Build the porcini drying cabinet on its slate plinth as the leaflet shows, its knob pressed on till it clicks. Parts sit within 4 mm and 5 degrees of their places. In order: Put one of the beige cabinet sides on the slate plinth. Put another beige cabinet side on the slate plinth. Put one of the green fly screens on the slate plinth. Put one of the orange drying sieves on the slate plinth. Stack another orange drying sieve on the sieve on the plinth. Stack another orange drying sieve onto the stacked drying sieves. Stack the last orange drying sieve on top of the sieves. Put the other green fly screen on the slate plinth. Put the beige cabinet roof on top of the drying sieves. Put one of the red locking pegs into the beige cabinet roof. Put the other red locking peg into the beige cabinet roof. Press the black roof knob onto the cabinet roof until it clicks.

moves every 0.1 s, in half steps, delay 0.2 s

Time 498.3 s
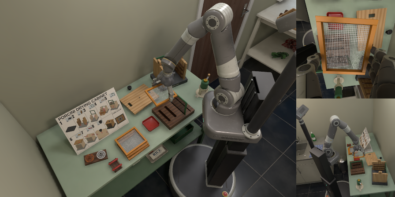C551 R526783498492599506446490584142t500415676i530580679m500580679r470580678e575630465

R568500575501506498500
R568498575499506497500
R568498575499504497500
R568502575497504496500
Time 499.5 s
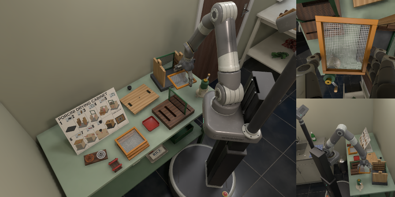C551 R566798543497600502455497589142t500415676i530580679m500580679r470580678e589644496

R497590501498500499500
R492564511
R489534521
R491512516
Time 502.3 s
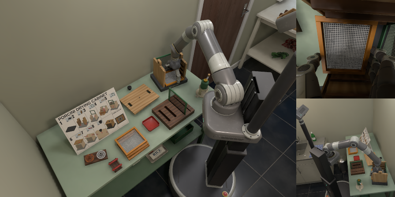C551 R550827579499600500456499590142t500415676i530580679m500580679r470580679e576682521

Rt500507502i500496501m500496501r500496501
Rt500499500i500501500m500501500r500501500
Rt500498500i500502500m500502500r500502500
Rt500497500i500504500m500504500r500504500
Rt500497500i500504500m500504500r500504500
Rt500497500i500505500m500505500r500505500
hold
Ri500502500m500502500
Rt500501501i500501500m500501500r500501500
R500500500502500501500
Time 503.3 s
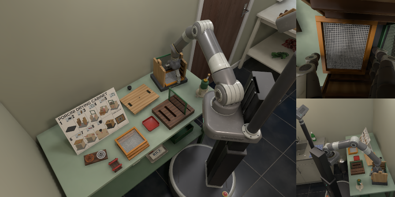C551 R550827579499600500456499590152t500408675i530588678m500588678r470588679e576682521

R501494498507500504500
R503488495514500508500r500500499
R505480491522500510500
R507476488527500512500
R505474487529500513500
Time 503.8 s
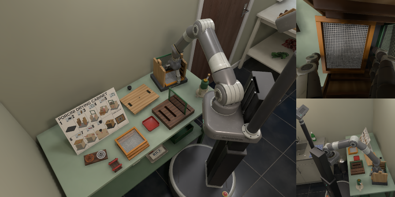C551 R550826579496600506456493589152t500409676i530589678m500589678r470588679e578678520

R505474487529500513500
R505476487531500514500
R506478485531500514500
R505480487526500514500
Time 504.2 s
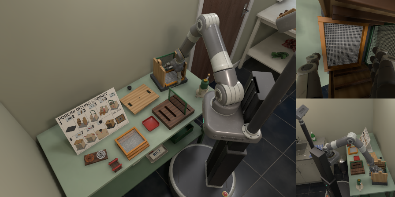C551 R551820577486595527458469585152t500409676i530589678m500589678r470588678e580667514

R504482493523500512500
R497490510515500506500e494500499
R489496524508500502500e487508502
R485500528502500501500e493510505
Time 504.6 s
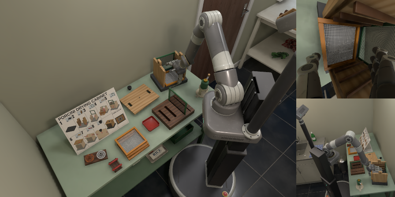C551 R552815575476585548463447576152t500409676i530589678m500589678r470588678e581663512

R488500527
R489500524
R490500519
R492498511
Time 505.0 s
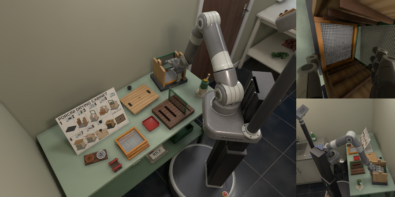C551 R549815581476584549463445575152t500409676i530589678m500589678r470588678e580665513

R498500504
hold
hold
hold
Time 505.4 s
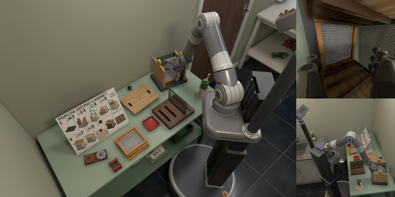C551 R548815583476584549463445575152t500409676i530589678m500588678r470588678e580666513

R505482491
R509462480
R507442465
R501432455498500499500t500498500i500502500m500502500r500502501
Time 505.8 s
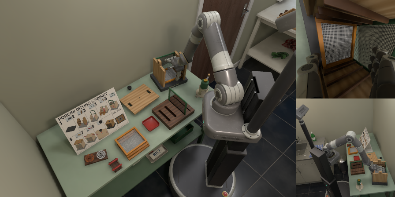C551 R549811581476584549463445575152t500409676i530589678m500588678r470588678e581662511

R492432439496500498500
R487438423495500497500r500501500
R482442415493498496500
R482442415493498496500
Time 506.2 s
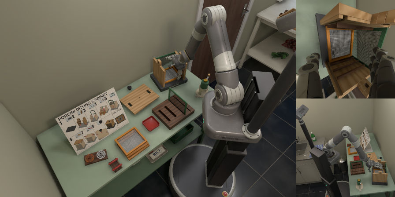C551 R548798570476585548463447576152t500407676i530591678m500590678r470591678e581651502

R483446414491498495500r500501500
R481452413488498493500
R478464411480496491500
R473476411473496488500
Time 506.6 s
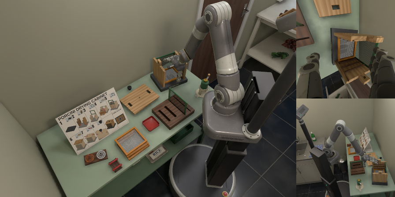C551 R544784548479588542460453579152t500407676i530591678m500591678r470591678e579635479

R469488413469494486500
R461496413470492488500
R453500411477490492500
R447500413485490494500
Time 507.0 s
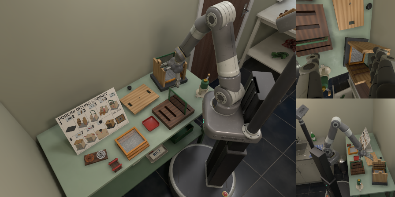C551 R538781528486597522453474584152t500407676i530591678m500590678r470591678e578631469

R443502412488492496500
R440504413492492498500
R440508418494492499500
R442512419494494499500
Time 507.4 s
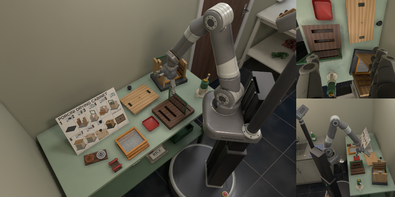C551 R525781508488598513447483583152t500407676i530591678m500590678r470591678e572630462

R442518419494496499500
R442524419496496498500
R442532419496496498500
R442536421496498498500
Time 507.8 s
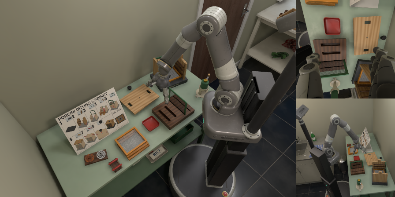C551 R513785490489599509443486581152t500407676i530591678m500590678r470591678e563632456

R443540424496500495500
R445542425
R444542422496498498500
R444540422496498498500
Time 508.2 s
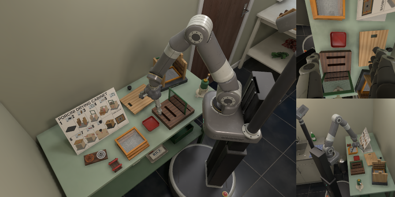C551 R502793475492599507443490581152t500407676i530591678m500590678r470591678e553637452

R445540425497498496500
R445540425497498496500
R444542422496500498500
R444542422496500498500
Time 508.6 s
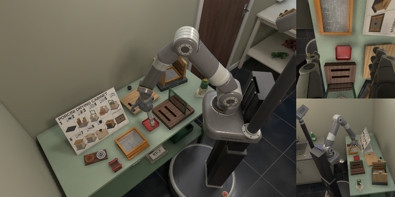C551 R489802457495600505441493581152t500407676i530591678m500590678r470591678e540645443

R447540426497498496500e456546472
R450536432496498498500e461544475
R460528447496500498500e472536476
R473520461
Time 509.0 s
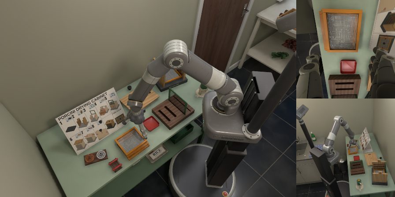C551 R476812439498600502441497581152t500407676i530591678m500590678r470591678e527658433

R486510479
hold
hold
hold
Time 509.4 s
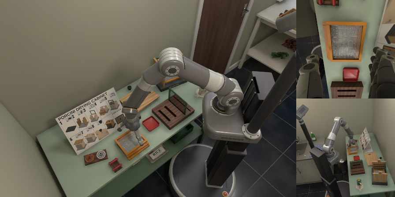C551 R472815433499600502441498581152t500407676i530591678m500590678r470591678e524662430

hold
R500502500
R496516503500496500500
R494532503500492500500
R495546504
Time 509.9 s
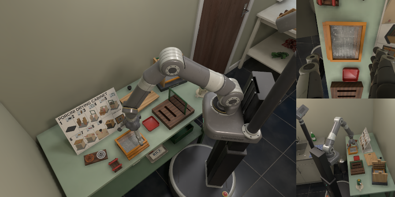C551 R472816433499600501440498580152t500407676i530591678m500590678r470591678e523663431

R499550502498498499500
R502546501
R499540502
R500534500
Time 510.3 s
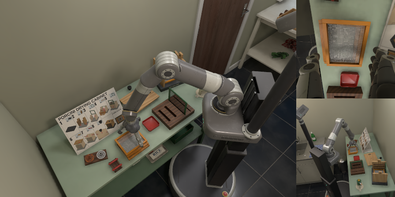C551 R472826434500600501438499578152t500407676i530591678m500590678r470591678e518671432

R500526500
R500514500
hold
hold
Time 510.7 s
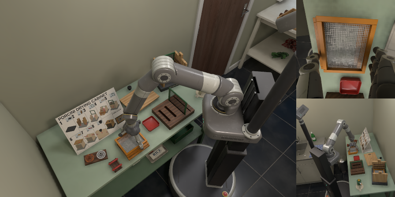C551 R471833434500600501438499578152t500407676i530591678m500590678r470591678e516675432

Rt500504500i500496500m500496500r500495500
Rt500512500i500488500m500488500r500488500
hold
Rt500510499i500489499m500490499r500490499
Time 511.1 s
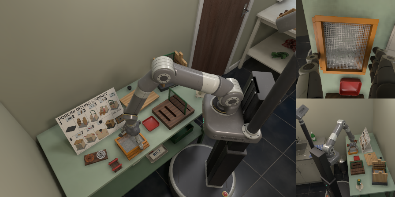C551 R471833434499600500438499578152t500409676i530588678m500588679r470588679e516675432

Rt500503502i500500501m500500501r500500501
Rt500513505i500496502m500496502r500495502
Rt500525508i500491504m500491504r500491504
Rt500527506i500487503m500487503r500487503
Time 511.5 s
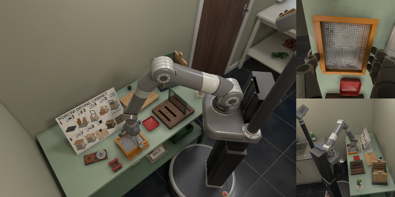C551 R471833434499600501438499578145t500414676i530582678m500582678r470582678e516675432

R499498502t500528505i500485503m500485503r500485503
R499484502i500484503
R500468500i500485503
R500458500
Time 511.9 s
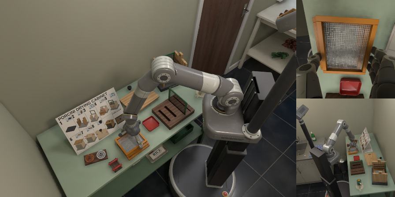C551 R471831434500600500438499578142t500416677i530581679m500581679r470581679e517674432

R502460501
R502476501
hold
hold
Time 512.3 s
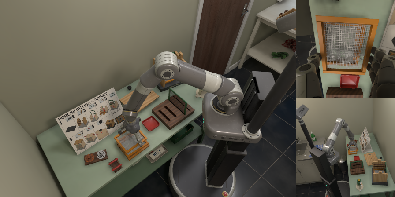C551 R472824434499600501438499578142t500415677i530581679m500581679r470581679e520668432

hold
R513484514501500503500
R527466530501502503500
R540448544502504505500
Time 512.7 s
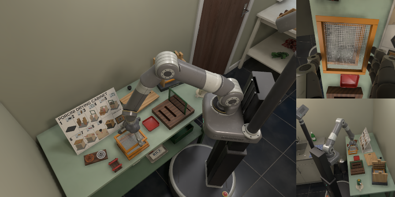C551 R472823435499600501438498578142t500415677i530581679m500581679r470581679e521666432

R549438553502504505500
R553432558502502505500
R555432559501502507500
R555432559502504505500
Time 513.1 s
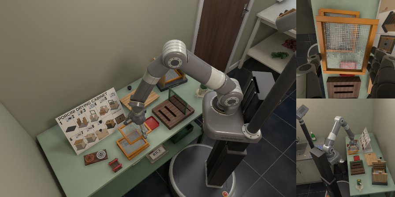C551 R482810446494600502440495580142t500415677i530581679m500581679r470581679e531653438

R554434561502504505500
R555436562502504505500
R558442565503504504500
R561450569502504501500
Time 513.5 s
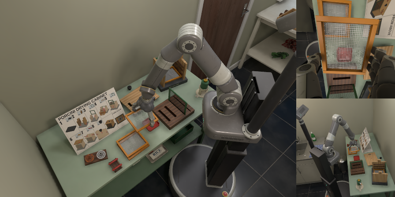C551 R494795460488599504442490581142t500415677i530581679m500581679r470581679e548639446

R564458571502504501500
R565466573503504499500
R566476576
R567484579502504496500
